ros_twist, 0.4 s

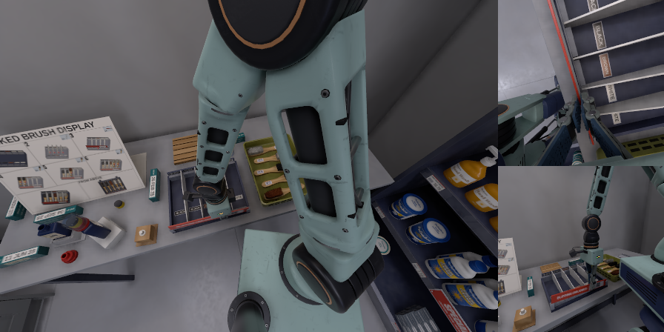R 175 256 50, 0 1 -100, 93 38 0, 3. Base. Camera -12 142 696, 53 6 -85, 11 -99 0

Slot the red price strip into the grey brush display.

twist: {linear: {x: 0.000, y: -0.001, z: -0.001}, angular: {x: 0.00, y: 0.00, z: 0.00}}
gripper: {position: 0.016}
cmd_vel: {linear: {x: 0.000, y: 0.000}, angular: {z: 0.000}}
